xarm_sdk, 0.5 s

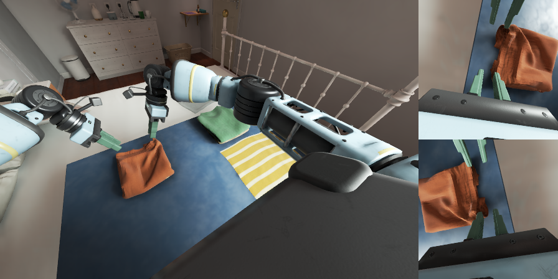R 643 -48 841, -12 43 -89, 99 -3 -15, 22. L 647 78 843, -15 -42 -89, -99 2 16, 22. Base. Head -31 49. Camera 205 -41 1230, 56 -34 -75, -52 -85 0
right.set_servo_cartesian([643.0, -47.9, 840.7, -170.4, -24.8, 84.3])
right.set_gripper_position(169)
left.set_servo_cartesian([646.9, 78.2, 842.5, 169.8, -24.9, -86.8])
left.set_gripper_position(172)
base.move(0.0, 0.0, 0.0)
head.move(-31.5, 48.7)

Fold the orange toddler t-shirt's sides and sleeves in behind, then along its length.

right.set_servo_cartesian([634.4, -52.4, 889.5, -174.0, -25.0, 85.9])
left.set_servo_cartesian([638.6, 83.2, 891.8, 173.3, -25.2, -88.2])
head.move(-31.3, 48.6)
